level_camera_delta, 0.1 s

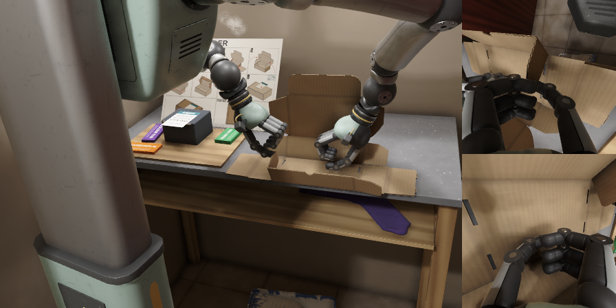R 212 579 1037, -47 88 10, -81 -47 36, 0, tips 0 3 143, 23 11 109, 0 11 108, -23 11 109. L 57 534 1049, 43 88 -18, -82 47 32, 0, tips 0 -1 144, 23 -11 108, 0 -12 108, -23 -11 108. Base. Camera 594, -4 45 89, 100 9 0

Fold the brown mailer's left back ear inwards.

R499517499499500500525t500465511i500500500m500501500r500500500 L495499506505500499501t500501500i500500500m500500500r500500500 B500500500
